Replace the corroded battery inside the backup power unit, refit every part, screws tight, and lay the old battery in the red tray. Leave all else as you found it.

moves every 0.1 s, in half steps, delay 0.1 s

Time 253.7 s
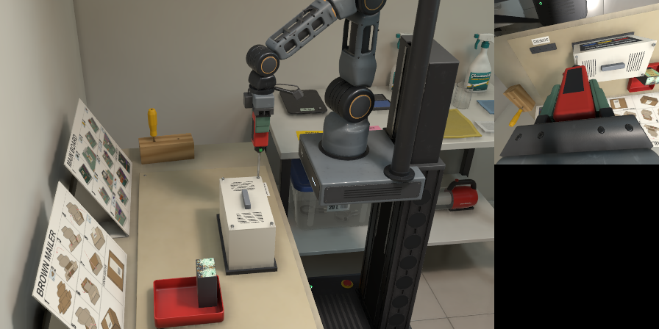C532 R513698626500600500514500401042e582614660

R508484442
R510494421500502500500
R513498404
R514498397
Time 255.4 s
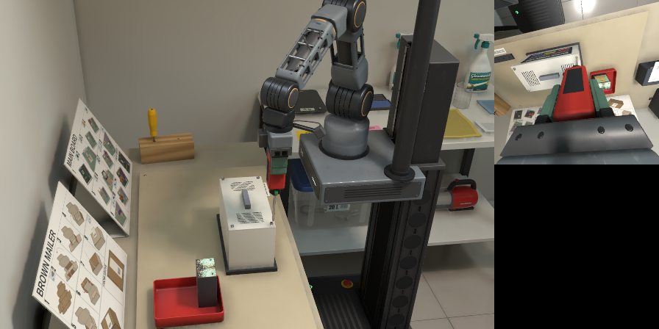C532 R520698569500600500513500401042e564619635

R496500501
R493502501
R493508501
R497512500
R500514500
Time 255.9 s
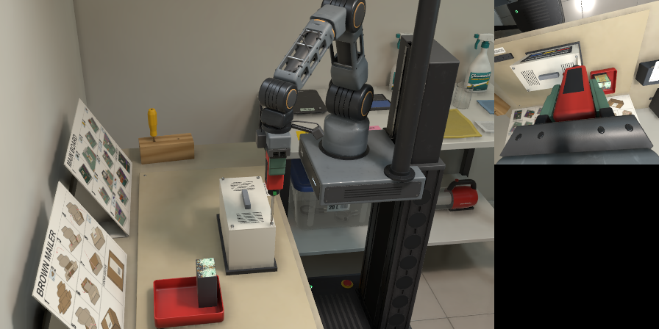C532 R519699569500600500513500401042e564619635

R500514500
R500516500
hold
hold
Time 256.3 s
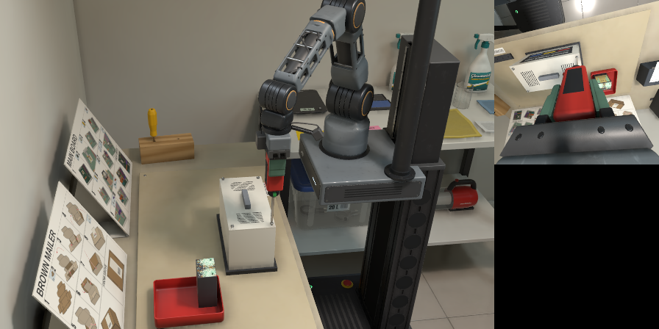C532 R519700569500600500513500401042e563619635

R497518500
hold
hold
R500518500
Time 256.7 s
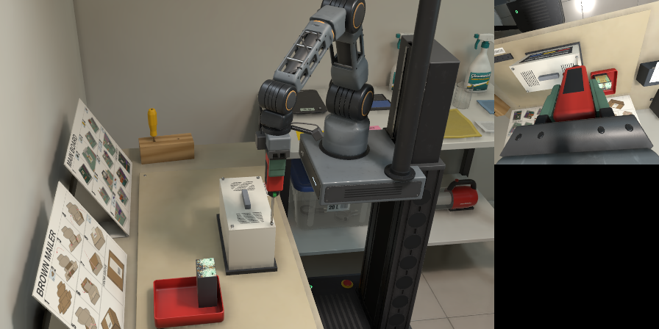C532 R519700569500600500513500401042e563620635

hold
R500518500
R499518499
hold
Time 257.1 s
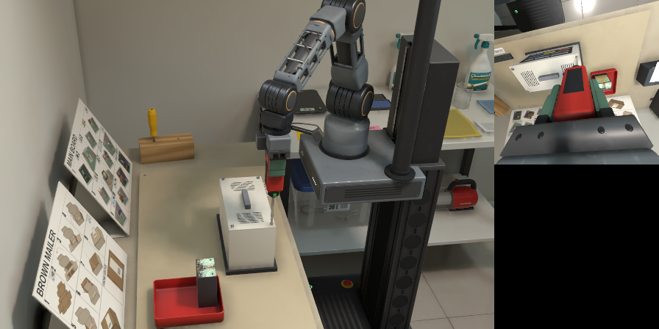C532 R519700569500600500513500401042e563620635

R499520499
hold
hold
hold
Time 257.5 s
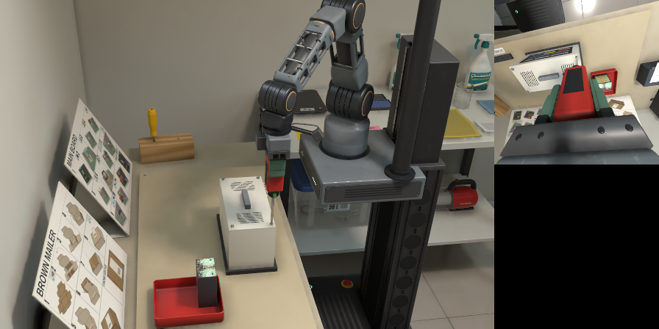C532 R519701569500600500513500401042e563620634

R499520501
hold
hold
R499520499
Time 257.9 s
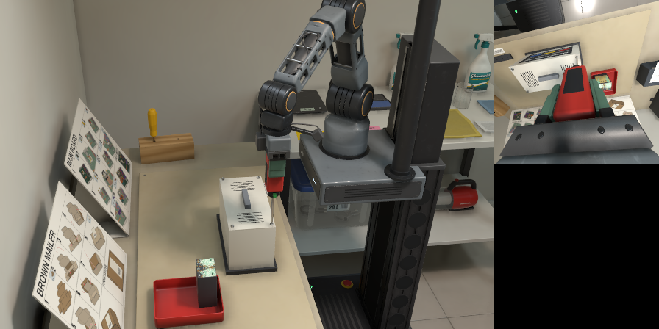C532 R519701570500600500513500401042e563620635

R499520499
hold
R499522499
hold
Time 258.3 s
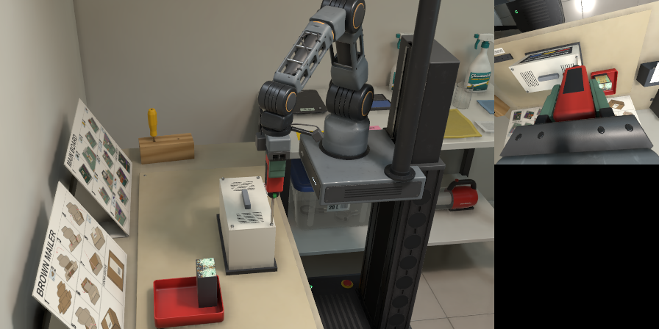C532 R519701569500600500513500401042e563620634

hold
hold
hold
R499518501
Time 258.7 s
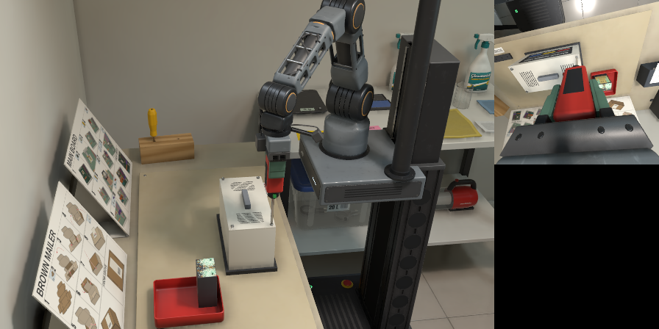C532 R519701569500600500514500401042e563620634

hold
hold
hold
hold
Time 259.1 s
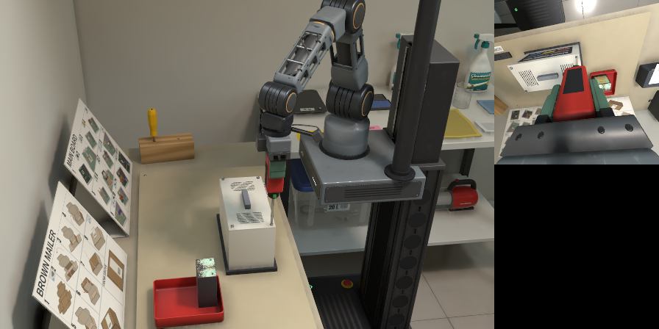C532 R519701569500600500515500401042e563620634

R500514500500500500500
R500508500500496500500
R500494500500498500500
R497478500500502500500
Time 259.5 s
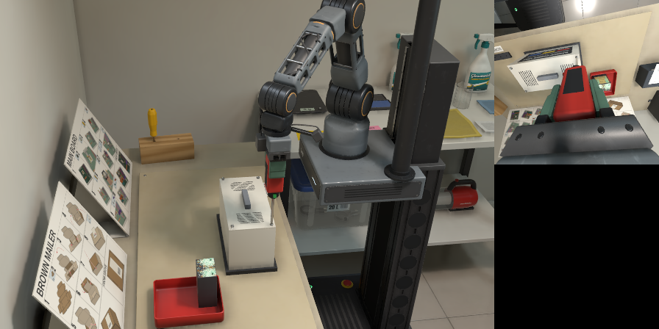C532 R519701569500600500516500401042e563620635

R484468498499506501500
R469470497
R439486492500502500500
R415496487
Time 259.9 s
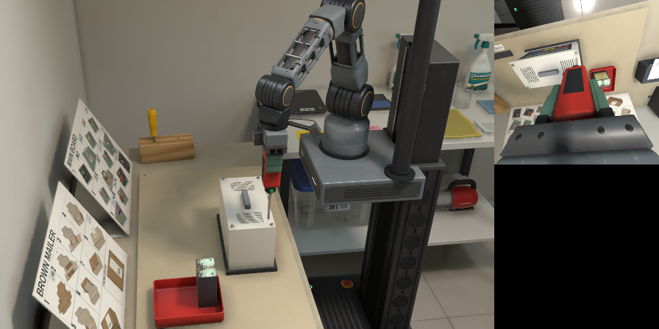C532 R516697569500600499513499401042e563620635

R408504489
R417506489
R439506492
R462506495
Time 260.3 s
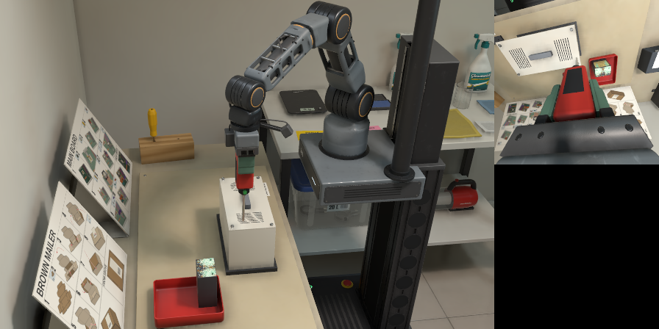C532 R499697566500600500513500401042e553625628

R484502498
hold
hold
hold
